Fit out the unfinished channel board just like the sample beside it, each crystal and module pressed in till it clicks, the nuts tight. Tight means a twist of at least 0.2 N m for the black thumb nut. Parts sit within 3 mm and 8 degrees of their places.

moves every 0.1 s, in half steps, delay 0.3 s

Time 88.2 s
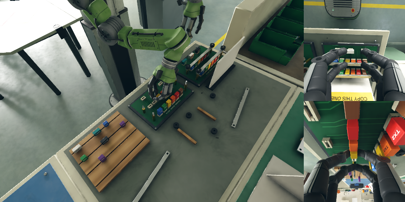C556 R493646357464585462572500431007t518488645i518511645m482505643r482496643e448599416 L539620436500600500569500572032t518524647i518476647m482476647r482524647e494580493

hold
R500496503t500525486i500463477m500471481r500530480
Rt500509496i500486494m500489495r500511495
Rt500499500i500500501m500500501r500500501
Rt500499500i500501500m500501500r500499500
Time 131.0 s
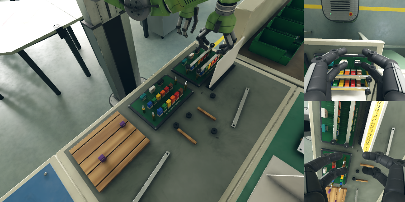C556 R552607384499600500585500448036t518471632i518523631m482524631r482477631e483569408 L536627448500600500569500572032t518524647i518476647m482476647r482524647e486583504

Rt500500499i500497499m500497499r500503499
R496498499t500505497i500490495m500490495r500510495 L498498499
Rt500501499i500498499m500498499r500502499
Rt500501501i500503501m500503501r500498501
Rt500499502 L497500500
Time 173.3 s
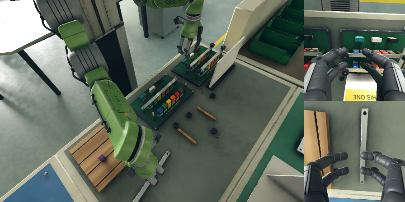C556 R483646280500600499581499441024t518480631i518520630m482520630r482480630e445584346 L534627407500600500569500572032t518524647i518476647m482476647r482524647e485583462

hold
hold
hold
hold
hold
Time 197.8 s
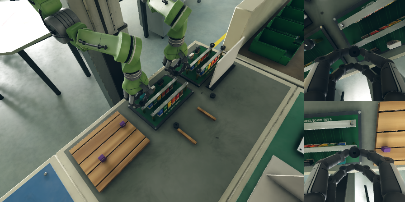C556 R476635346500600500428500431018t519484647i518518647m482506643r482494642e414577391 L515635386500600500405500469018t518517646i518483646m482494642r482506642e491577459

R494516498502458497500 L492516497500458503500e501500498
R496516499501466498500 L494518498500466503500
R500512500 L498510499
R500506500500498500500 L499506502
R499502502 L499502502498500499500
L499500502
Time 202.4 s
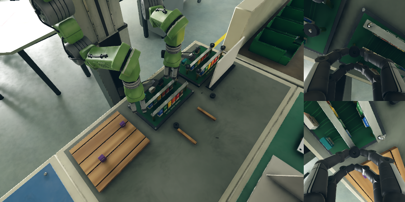C556 R474641342500600500526500404018t519484646i518518647m482506642r482494642e418602389 L512641383500600500469500405017t518516646i518483646m482494642r482506642e492596455

R500492500499492502500t500504499i500494498m500498499r500502499 L500494500500492500500t500496498i500506498m500502499r500498499
R504486495500452500500t500499500i500501500m500501500r500499500 L497488495500452500500t500501500i500499500m500499500r500501500
R509482489500406500500m500501500r500499500 L496482489500410500500t500501500i500499500m500499500r500501500
R510480487500384500500t500498499i500502500m500502500r500498500 L500480484500388500500t500501500i500498500m500498500r500502500
R512484491500380500500i500503500m500502500r500498500 L502484484500384500500t500502500i500498500m500498500r500502500
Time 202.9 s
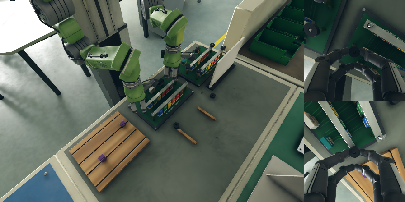C556 R474640342500600500527500404018t519484646i518518647m482506643r482494642e418601389 L512641383500600500470500405018t519517646i518483646m482494642r482506642e492596455

R515490494500380500500t500495500i500505500m500509501r500491501 L507490485500382500500t500505500i500495500m500492501r500508501
R517496495500380500500i500503500m500511503r500489503 L511496486500382500500t500504500i500497500m500489503r500511503
R516498500500380500500m500511503r500489503 L516498490500382500500m500489503r500511503
R516498505500380500500m500508503r500492503 L516500492498384499500m500492503r500509503
R515500510500380500500m500505501r500495501 L517500498498384499500m500495502
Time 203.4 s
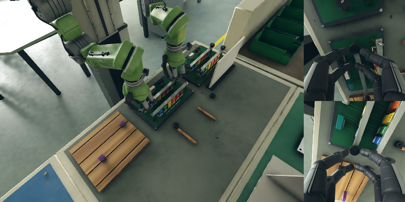C556 R477636339500600500595500469025t519480646i518521647m482510643r482490643e421597386 L513637379500600500560500420025t518520647i518479647m482490643r482509643e493590451

R514498511498380499500r500497501 L516498502500384500500m500497501e502492497
R510498516500380500500m500502500 L518498506500382500500m500498500r500502500
R508498516500380500500 L517498508500382500500
R504500518500380500500r500499500 L513500513500382500500m500499500r500501500
R501498518501380498500 L510498516500384500500
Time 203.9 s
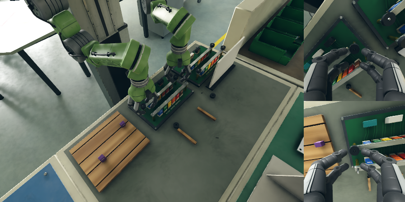C556 R482637340500600500572500570030t519477646i518523647m482522646r482478646e423594385 L517637377500600500599500514029t518523647i518477647m482479647r482522646e494586449

R497498520501380498500 L508500519500384500500
R492500519500382500500 L505498519501384498500
R489500517498382499500 L501498521501382498500
R486500514500380500500 L497498520498384499500
R484498510500380500500 L492500519498384499500
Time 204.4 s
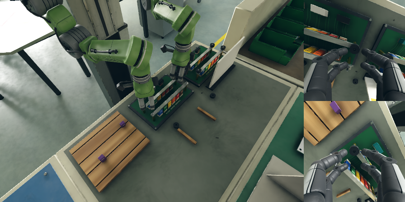C556 R483636344500600501471499596030t519477646i518523647m482523646r482477647e420589386 L521637380499600500536500593029t518523647i518477647m482477647r482523646e494582451

R482498506500380500500e491490505 L491500518500384500500e494488518
R482502504500380500500 L486502514500382500500e493500515
R482504501500380500500e492494507 L483504512500382500500e493504515
R482508496500380500500e493500505 L481508508500382500500e496504512
R485510493500388500500e496506505 L483510505500390500500e497500510
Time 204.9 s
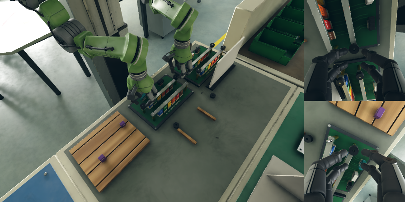C556 R480636347500600500402500520030t519477646i518523647m482523646r482477647e416585389 L520637385500600500437500577029t518523647i518477647m482477647r482523646e492577456

R488506496500428500500 L489506504500430500500
R496500499500472500500
L497500500500496500500
Re496484502
hold
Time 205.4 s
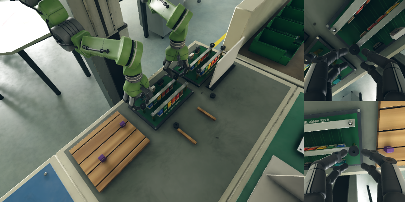C556 R476638346499600500427500431030t519477646i518523647m482523646r482477647e414585391 L516638386500600500400500495029t518523647i518477647m482477647r482523646e491578459

hold
R495506493500452500500t500502500i500497500m500498500r500503500 L493506499500454500500t500497500i500503500m500503500r500498500e499508502
R491514488500412500500t500504500i500494500m500496500r500505500 L487512497500414500500t500495500i500505500m500505500r500495500
R493512492501430498500 L488510499500432500500i500505500
Rt500504500i500494500m500496500r500505500 L494504501500472500500t500495500i500505500m500505500r500495500
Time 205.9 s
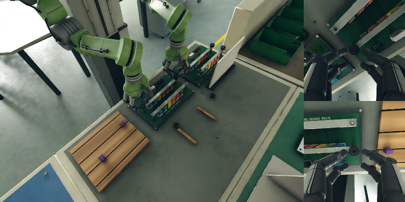C556 R476638346499600500429500430030t519477646i518523647m482523646r482477647e414584391 L516639386500600500400500493029t518523647i518477647m482477647r482523646e491577459

R499500502498496499500t500504500m500496500r500505500 Lt500501500i500504500m500504500r500495500
R500498503500508500500t500499500i500499499m500496500 L502500501500508500500t500497499i500505498m500504499r500496499
R502500507500548500500t500504498i500491497m500494498r500506498 L508500503500548500500t500491497i500513495m500511496r500489496
R507500511500592500500t500510496i500483493m500487495r500513494 L515500504500590500500t500485494i500520491m500518492r500483492
R512500514500614500500t500516494i500477490m500482492r500518491e500508497 L517498501500612500500t500484494i500521491m500517492r500484492e500524497
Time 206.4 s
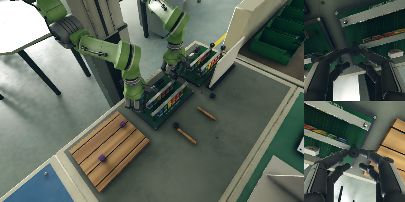C556 R475640344500600500464500407020t519481647i518518647m482518646r482483647e414583391 L514640386500600500412500452021t518518647i518482647m482483647r482517646e491578459

R514498511500620500500e503512492 L517498498500618500500t500483493i500522490m500512494r500488494e501516496
R517498508500622500500t500516494i500477490 L518498494500618500500t500484494r500490496
R518498504500620500500r500509496 L515498491500618500500i500523490
R517498498500620500500 L513498487500618500500
R517498495500620500500 L510498485500618500500
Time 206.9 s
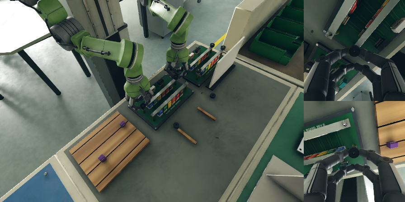C556 R477640347500600500410500457018t519482646i518516646m482506642r482495642e414585391 L518640386500600500403500525018t518517646i518483646m482495642r482506642e491581458

R513498493500620500500 L505498484500618500500
R511498489500620500500 L501498483500618500500
R508498486500620500500 L496498482500618500500
R505498484499622502500 L494498482500618500500
R501498483499620502500 L490498484500616500500
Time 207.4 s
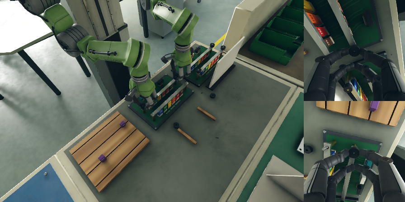C556 R482640347500600501420500560018t518482646i518516647m482506642r482495642e418591388 L521640383500600500475500597017t519516646i518483646m482495642r482506642e493585454

R496498482498620499500 L486498486500616500500
R492498484498620499500 L483498489500618500500
R488498486500620500500 L479498494500618500500
R484498488500620500500 L478498498500618500500
R483498489500620500500 L479498501500616500500
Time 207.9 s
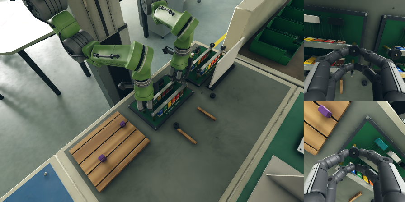C556 R483640342500600500516500599018t518483646i518517647m482506642r482495642e422595385 L520641378500600500572500570017t518516647i518483646m482495642r482506642e494588450

R481498495500620500500e499504502 L479498507500616500500
R480498497500620500500 L480498509500618500500
R479498501502620501500 L482498514502618501500
R481498505502620501500 L485498516502616501500
R481498511500620500500 L489498520500618500500
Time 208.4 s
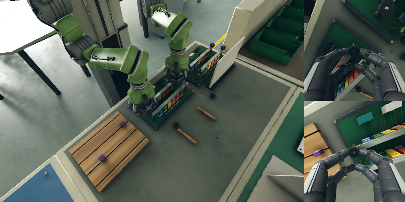C556 R480640339501600500595499532018t519483646i518517647m482506642r482495642e422598385 L515641377500600500596500471017t518517647i518483646m482495642r482506642e494591450

R483498512500620500500 L493498522500618500500
R486498514500620500500 L497498520500616500500
R489498517500612500500 L499498520500608500500
R493498512500570500500 L502498514500570500500
R498498506502528501500
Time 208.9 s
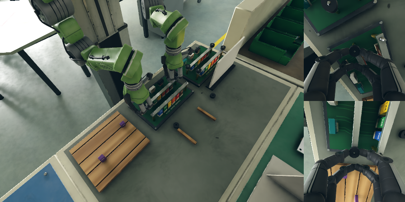C556 R476640339500600500579499439018t519483646i518517647m482506642r482495642e420601387 L512641380500600500531500405017t518517647i518483646m482495642r482506642e493595453

L500498503501504498500
L499498502
hold
hold
hold
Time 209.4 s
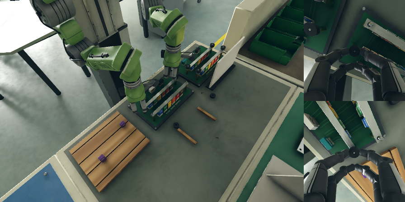C556 R475640342500600500526500404018t519483646i518517647m482506642r482495642e419602388 L512641383500600500469500405017t518517647i518483646m482495642r482506642e492596455

hold
L500496503
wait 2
R499494504t500511496i500482493m500493497r500507497 L500494503t500488495i500517494m500507497r500493497
R500492503498492499500t500504499i500494498m500498499r500502499 L500490500498492499500t500496498i500506498m500503499r500498499
R502488497500452500500t500499500i500501500m500501500r500499500 L499486494498452499500t500501500i500499500m500499500r500501500
R505484491500408500500t500499500m500501500r500499500 L499484489498408499500t500501500m500499500r500501500
R509482489500386500500t500498500i500501500m500502500r500498500 L500484484500386500500t500502500i500499499m500498500r500502500
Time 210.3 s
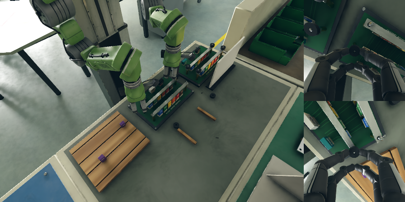C556 R475640342499600500527500404018t519483646i518517647m482506642r482495642e419602388 L512640383500600500470500405018t518517647i518483647m482494642r482506642e492596455

R512486491500382500500t500497500i500502500m500502500r500498500 L504486482500382500500t500503500i500498500m500498500r500502500
R515492494500380500500t500495500i500505500m500508501r500492501 L510490485500380500500t500505500i500494500m500491501r500509501
R517496495500380500500t500497500m500510503r500489503 L513496487500380500500i500496500m500489503r500511503
R516498500500382500500i500503499m500511503r500488503 L515500491500382500500t500502500i500497500m500488503r500511503
R518498504500382500500m500508502r500491503 L515500494500382500500r500508503
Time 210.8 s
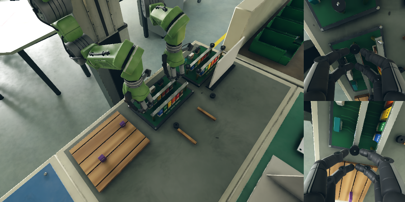C556 R477637339500600500591500458023t519480647i518519647m482509643r482492642e421599386 L513637379500600500553500415023t518520647i518481647m482492643r482509643e493592452

R515500510500382500500m500505501r500494502 L517498498498380499500m500495501
R513498513500382500500m500503501 L517498501498380499500m500497501r500503501e501490498
R509498515500380500500 L518498506500382500500
R508498516500380500500r500499500 L517498508500382500500
R504500518500382500500m500501500 L513500516500382500500
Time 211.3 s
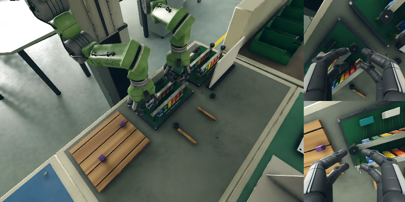C556 R482637340500600500580500560030t519477647i518523647m482521646r482479646e423595385 L517637377500600500600500507030t518523647i518477647m482479646r482521647e494587449

R502498520501382498500 L510498516498380499500
R498498519501382498500 L508498519500380500500
R494498518500382500500 L504500521500382500500
R489498517500382500500 L501500521500382500500
R486500514500382500500 L495498519500382500500
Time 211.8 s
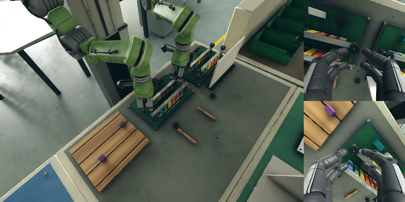C556 R483637344500600500485500599030t519477647i518523647m482523646r482477646e421591386 L521637380500600500541500591030t518523647i518477647m482478647r482522647e494583451

R486500512500382500500e489492507 L491498518500380500500e492492519
R484500508500382500500e493502505 L488500518501382498500e492502519
R482502504500382500500 L485502516500382500500e494506518
R482504501501380498500e489492507 L483504512500382500500e495500516
R481508498500380500500e493498505 L481508508500380500500e496502512
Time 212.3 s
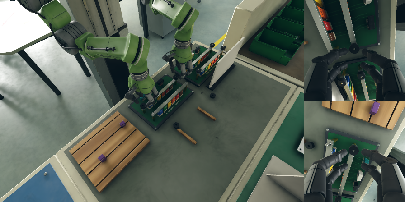C556 R481637347500600500410499544030t519477647i518523647m482523646r482477646e417587388 L521637384500600500448500586030t518523647i518477647m482478647r482522647e492578455

R484508495498390499500e496506505 L482510504500388500500e498502509
R490506497500430500500 L487504500500428500500e499500504
R496502499500472500500 L494500501500472500500
hold
hold
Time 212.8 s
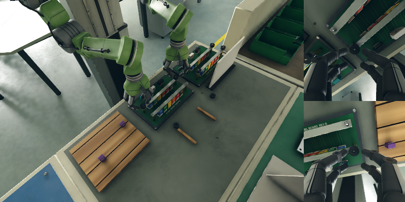C556 R476638347500600500421500438030t519477647i518523647m482523646r482477646e414587390 L516638387500600500400500490030t518523647i518477647m482478647r482522647e491579459

R495506496500454500500t500503500i500497500m500498500r500502500 L491508498500454500500t500496500i500503500m500503500r500497500
R492512491500412500500t500506500i500495500m500495500r500505500 L485514496500412500500t500494500i500505500m500505500r500495500e500502500
R491510493500430500500 L488510496500430500500t500494500r500495500e500508500
Rt500506500i500495500m500495500r500505500 Lt500494500i500505500m500505500r500495500
Rt500501500i500495500m500495500r500505500 L499500502500496500500t500498499i500502499m500502499r500498499
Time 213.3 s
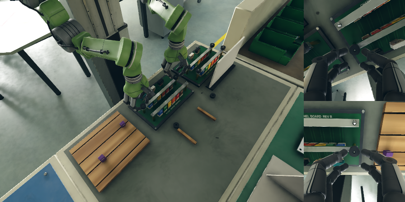C556 R476639346500600500433500426029t519478647i518523647m482523646r482477646e414586391 L515639386500600500404500473029t518523647i518478647m482478647r482522647e491578459

R502500501500508500500t500504499i500496499m500496499r500504499 L500500503500508500500t500493497i500510497m500509497r500491497
R505500507500548500500t500510496i500488495m500490496r500511496 L508500503500548500500t500488494i500518492m500515493r500484493
R509500512500592500500t500516493i500481491m500483492r500517492 L515500507500592500500t500484493i500521491m500518492r500481492
R511500511500614500500t500516493i500479491m500483492r500517492 L519498505500614500500t500485494r500487494
R514498508500618500500t500517493i500478491e505502494 L520498501500618500500t500484494i500521491r500491496
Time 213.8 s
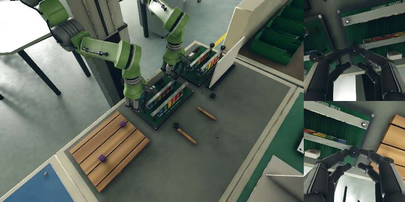C556 R475640345500600500457500410020t519482647i518518647m482516646r482485646e414586391 L514640386500600500415500447020t518518647i518482647m482485646r482515646e491579459

R516498505500618500500m500491496r500509496e506496492 L518498496500620500500
R516498502498620499500e509508492 L516498492498620499500e503512492
R516498500498620499500 L514498488498618499500
R514498496500620500500 L511498486500618500500
R512498492500620500500 L506498482500620500500
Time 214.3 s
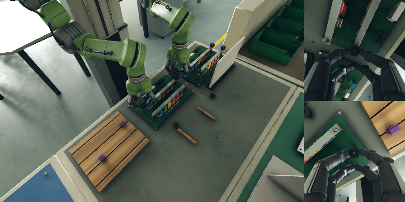C556 R479640347500600501400500493017t519484647i518517646m482506642r482495642e415587390 L519641386500600500412500548017t518516646i518483646m482494642r482505642e491583458

R511498489500620500500 L504498482500620500500
R507498488500618500500 L498498483500620500500
R504498485500618500500 L494498482500620500500
R500500484500620500500 L490498484500618500500
R495498483500620500500 L486498486500618500500
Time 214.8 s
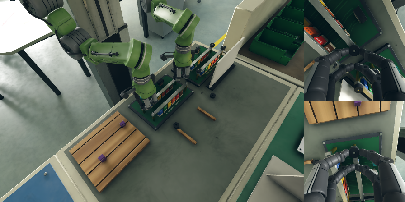C556 R483640345500600500446500584017t518483647i518517646m482506642r482495642e419593387 L522641382500600500501500600017t518516646i518483646m482494642r482505642e493586453

R491498485500620500500 L483498489500620500500
R489498489500618500500 L481498492500620500500
R485498490500618500500 L478498498500620500500
R483498492500618500500 L478498503500618500500
R482498496500620500500 L479498507500618500500
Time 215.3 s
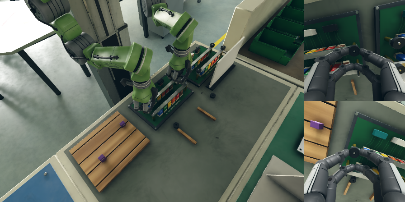C556 R483640341500600500549500587017t518484647i518517646m482506642r482495642e422597385 L519641377500600500589500546017t518516646i518483646m482494642r482505642e494590449

R480498499500620500500 L480498509500618500500
R482498504502618501500 L482498514500620500500
R482498506502618501500 L485498519500620500500
R484498510500618500500e491504508 L488498521502620501500
R484498513500618500500 L493498522502618501500
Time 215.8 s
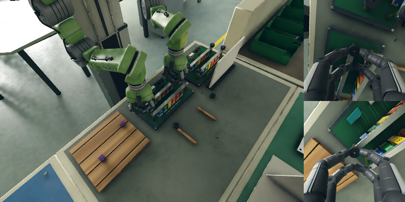C556 R479640338501600500600499509017t518484647i518517647m482506642r482495642e422601385 L514641377501600500589500454017t518516647i518483646m482494642r482505642e493593450

R488498516500618500500 L497498523500618500500
R492498517500612500500 L501498521500610500500
R496498512500572500500 L503498515500572500500
R498498506500528500500
hold
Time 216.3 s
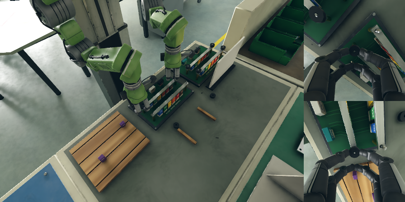C556 R475640341500600500547500412017t519484647i518517647m482506642r482495642e419603387 L512641382500600500490500400017t518516647i518483646m482494642r482505642e492597454

L500498503
Rt500512496i499484494m500494498r500506498 Lt500488495i500516494m500507497r500493497
R499496502t500504498i500494498m500498499r500502499 L500494503t500496498i500506498m500502499r500498499
R500492500500492500500t500499500i500501500m500501500r500499500 L502492501501490498500t500501500i500499500m500499500r500501500
R504488495500452500500t500499500i500501500m500501500 L499488494501452498500t500501500m500499500r500501500
R507486491500410500500t500499500i500502500m500502500r500498500 L498484486500410500500t500501500i500498500m500498500r500502500
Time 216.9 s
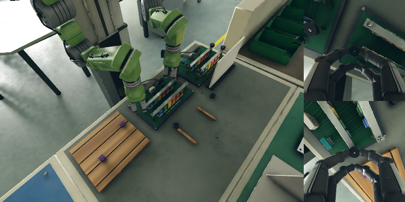C556 R475640342500600500527500404018t519484647i518517647m482506642r482494642e419604388 L512641383499600500469500405018t518517647i518483646m482494642r482506642e492598455

R509486489500386500500t500498500i500502500m500502500r500498500 L500484484498386499500t500501500i500498500m500498500r500502500
R510486490500382500500t500495500i500505500m500507501r500492501 L504488485498382499500t500505500i500495500m500493501r500508501
R513490493500382500500i500503500m500510503r500489503 L508492483500382500500t500504500i500496500m500490503r500511503
R517496498500382500500t500497499m500511503r500488503 L511496486500382500500m500489503r500512503
R517500501500380500500m500509503r500491503 L514498488500382500500m500491503r500509503
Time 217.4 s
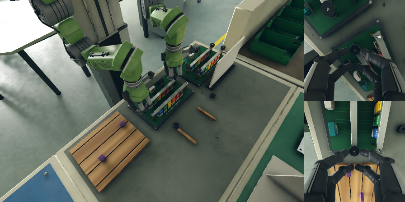C556 R476638339500600500580500440023t519481647i518520647m482509643r482492643e421601386 L512638380500600500533500406023t518519647i518481646m482491642r482508643e493594452

R516498505500382500500 L515498494498382499500
R514498508500382500500m500503501r500497501 L517498498498382499500m500497501r500503501e502490497
R514498511498382499500 L519498502500382500500
R510500513500382500500m500501500 L518498506500382500500
R508500516500382500500m500501500r500499500 L515500510500382500500r500501500
